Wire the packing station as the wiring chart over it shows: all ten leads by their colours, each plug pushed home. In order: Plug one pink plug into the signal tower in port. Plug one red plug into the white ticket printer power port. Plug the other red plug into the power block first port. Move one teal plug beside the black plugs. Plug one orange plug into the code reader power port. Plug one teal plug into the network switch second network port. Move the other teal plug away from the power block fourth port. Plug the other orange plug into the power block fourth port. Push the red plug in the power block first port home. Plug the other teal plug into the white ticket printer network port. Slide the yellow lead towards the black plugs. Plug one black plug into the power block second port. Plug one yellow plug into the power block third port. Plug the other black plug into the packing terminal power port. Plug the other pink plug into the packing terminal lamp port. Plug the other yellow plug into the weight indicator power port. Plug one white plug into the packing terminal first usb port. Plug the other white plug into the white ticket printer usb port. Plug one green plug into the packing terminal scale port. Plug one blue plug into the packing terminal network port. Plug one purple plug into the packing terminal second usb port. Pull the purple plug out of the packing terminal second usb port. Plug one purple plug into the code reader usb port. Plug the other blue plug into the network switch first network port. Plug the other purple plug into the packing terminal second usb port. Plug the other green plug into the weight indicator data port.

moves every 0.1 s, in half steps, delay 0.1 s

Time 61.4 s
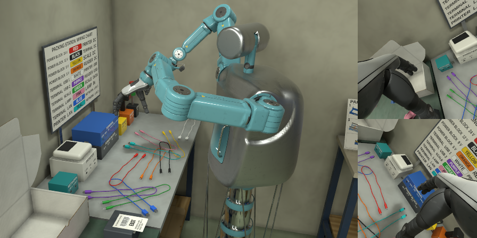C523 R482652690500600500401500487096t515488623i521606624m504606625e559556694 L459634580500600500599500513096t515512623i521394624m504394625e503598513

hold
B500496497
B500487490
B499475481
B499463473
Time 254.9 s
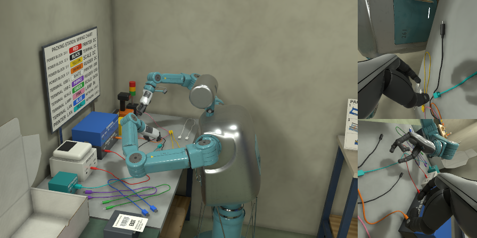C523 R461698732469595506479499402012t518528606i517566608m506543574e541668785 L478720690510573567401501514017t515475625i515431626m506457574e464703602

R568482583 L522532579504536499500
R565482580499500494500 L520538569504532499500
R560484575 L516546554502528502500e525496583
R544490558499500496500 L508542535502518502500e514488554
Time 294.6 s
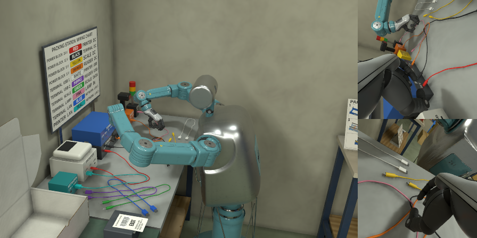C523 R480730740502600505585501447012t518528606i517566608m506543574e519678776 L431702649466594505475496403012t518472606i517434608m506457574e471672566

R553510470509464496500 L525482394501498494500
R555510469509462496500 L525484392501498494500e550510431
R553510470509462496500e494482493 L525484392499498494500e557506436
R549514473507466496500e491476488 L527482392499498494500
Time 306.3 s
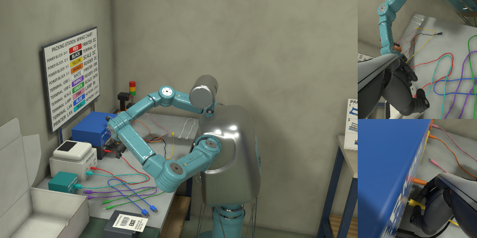C523 R423737707455589494536525590000t514536606i519556608m507545563e491671727 L445693596475597505479500402012t518472606i517434608m506457574e499678534

R481498506
R479498507
R477498507
R473498508
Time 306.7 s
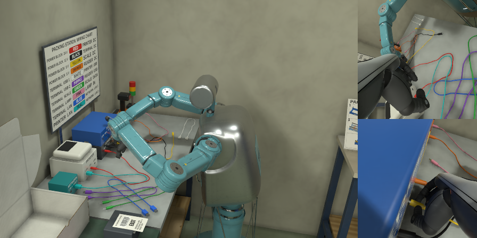C523 R422737707454589494536524590000t513536605i519556608m507545563e491671726 L445692596475597505479500402012t518472606i517434608m506457574e499678534

hold
hold
R482498504
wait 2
R486498503
R493498504
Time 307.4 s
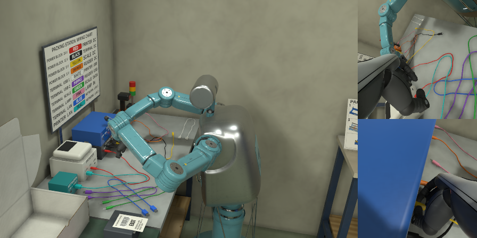C523 R421737707454589494536525590000t512537605i519556608m507545563e491672725 L445692596475597505479500402012t518472606i517434608m506457574e499678534

R500500502500500500500
R508500498
R514500497
R518500496
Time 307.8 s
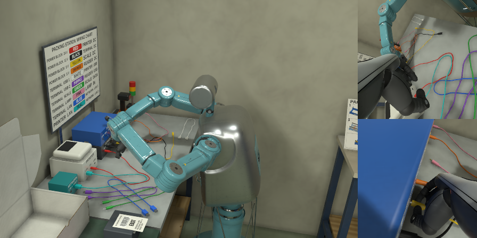C523 R422737707454588494536525590000t514536606i519555608m507545563e491670727 L445693596475597505479500402012t518472606i517434608m506457574e498678534

R521500495
R516498498
R508500498t505521486
hold
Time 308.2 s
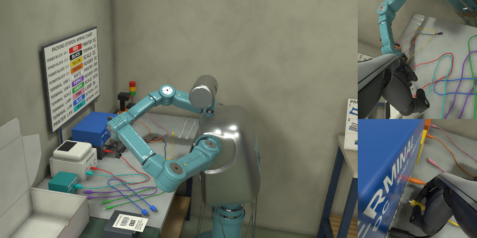C523 R425737706454588494536525590000t515536606i519555608m507545563e492669728 L445692596475597505479500402012t518472606i517434608m506457574e499678534

hold
hold
R512498497
R525496494
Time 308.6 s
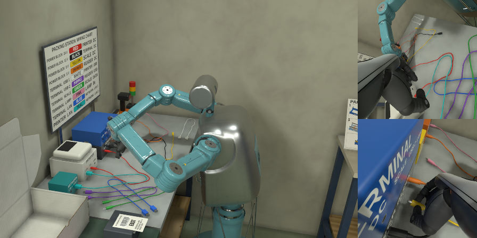C523 R426737706454589494536525590000t514536606i519555608m507545563e492669728 L445693596475597505479500402012t518472606i517434608m506457574e499678534

R530494495
R527494494
R516496497
R506498499
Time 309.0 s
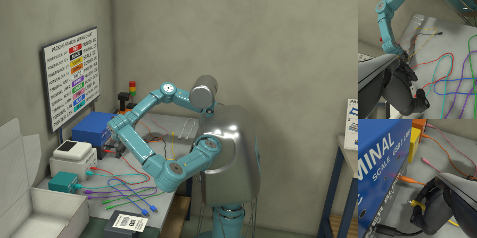C523 R431736705454589494536525590000t514536605i519555608m507545563e493666731 L445692596475597505479500402012t518472606i517434608m506457574e499678534

hold
hold
R512496499502500498500
R529492502503498495500
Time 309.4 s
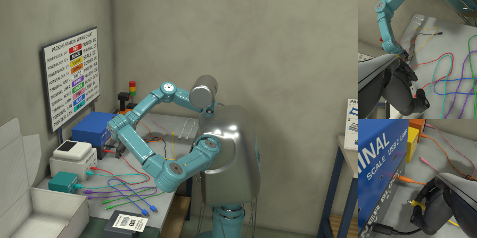C523 R432736705454589494536524590000t514536605i519555608m507545563e493666731 L445693596475597505479500402012t518472606i517434608m506457574e499678534

R552490505506498492500
R573492506508496488500
R590496507509496486500
R600498506511496485500e516470517
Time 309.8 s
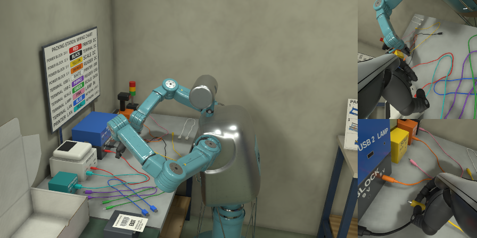C523 R447734706461592498535517592000t514537605i519555608m507545563e496661736 L445693596475597505479500402012t518472606i517434608m506457574e499678534

R604500507513496485500
R602504508513496485500
R590516507511496485500
R573526504510496488500
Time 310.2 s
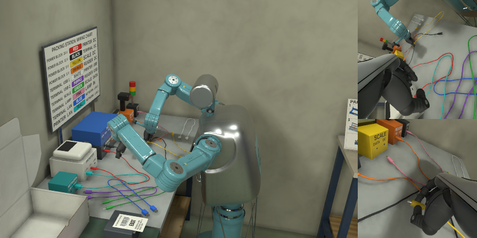C523 R469735708470595505533506594000t514537605i519555608m507545563e499657738 L445693596475597505479500402012t518472606i517434608m506457574e499678534

R548528504508498490500
R527526502505500493500
R513522501
R504520499
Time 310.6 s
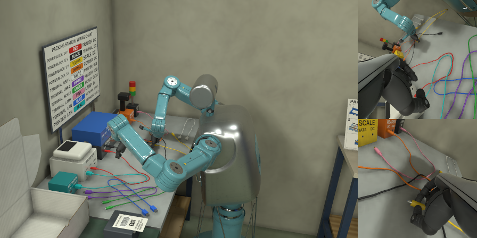C523 R476741709474596508532500595000t514536605i519555608m507545563e497660737 L445693596475597505479500402012t518472606i517434608m506457574e499678534

R500514500
R498508500
hold
hold
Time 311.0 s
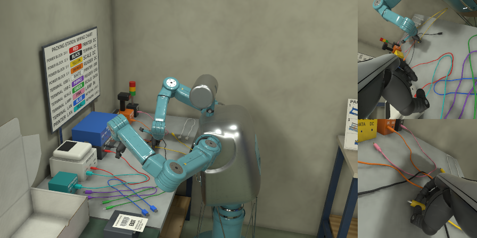C523 R476743709474596508533500595000t514536605i519555608m507545563e497661737 L445693596475597505479500402012t518472606i517434608m506457574e499678534

hold
R500500500502498500500t507519488i504481486m500500501
Rt505509495i501492493m500499505
R500494500t504497500i499506498m500499506
R500484500t503492502i499511499m500499506
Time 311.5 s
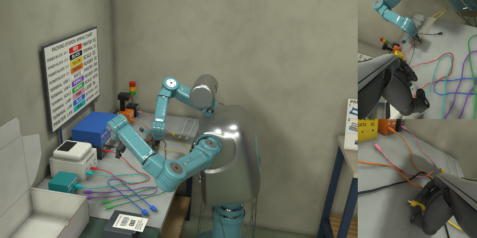C523 R476743709474596509532500595000t514536605i518556608m507544564e497661737 L445693596475597505479500402012t518472606i517434608m506457574e499678534

R500470500t503491502i499511500
R500462500t501492502m500500506
R500474500t500497500i500502501
R500490500t500500499
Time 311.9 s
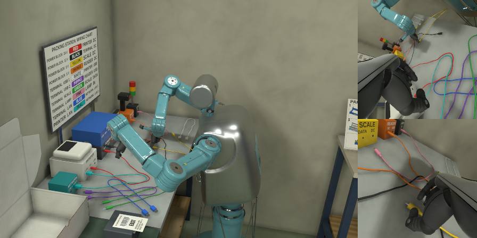C523 R476737709474596509532500595014t518526607i517568607m507543572e499657738 L445692596475597505479500402012t518472606i517434608m506457574e499678534

Ri500499500
Ri500499500
R500498500 L500500502t500501500
R500488508e510484506 L503504514
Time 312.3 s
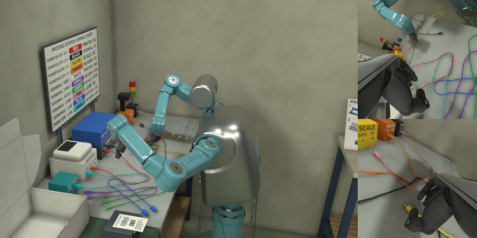C523 R476736709474596509532500595013t518527606i518567608m507543574e499657738 L445693596475597505479500402012t518472606i517434608m506457574e499678534

R502474518 L508510529500502500500
R505452534500498500500 L516518554500504498500
R507428550500496500500 L522524579500504498500
R507414560500494500500 L528530596500504498500
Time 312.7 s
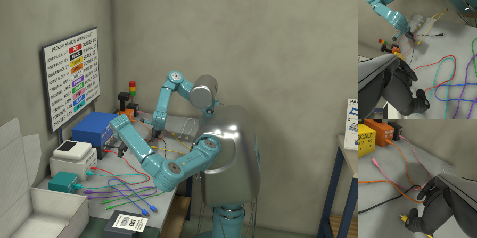C523 R476729714474596509531500595013t518527606i518567608m507543574e502653742 L447695604476597505477500403013t518473606i517434608m506457574e497678535

R508410564500494500500 L529532604500504498500e465490526
R509414570 L530534606502506498500e460486533
R511422577500496500500 L530532606502506498500
R511432586502494498500 L529534604502506498500
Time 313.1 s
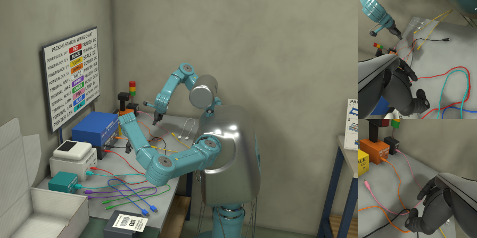C523 R478710728474596507527500596013t518527606i518567608m507543574e517645756 L453702626477597506474500404013t518473606i517434608m506457574e489676541

R511442594502494498500 L530534606
R511448596500496500500e579512560 L530534606500504498500
R512452592500496500500e575514553 L530532606500506498500e446488571
R510462572 L529534604502506498500e452488580
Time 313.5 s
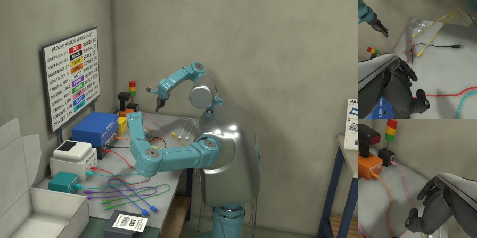C523 R481698747474597505523501597013t518527606i518567608m507543574e534646770 L460709648479598506470499405013t518473606i517434608m506457574e478675553

R507474550502498500500 L527532605502504498500e456488588
R502488526 L527534605502504498500
R500496510 L527534605500506500500
L529534604500506500500
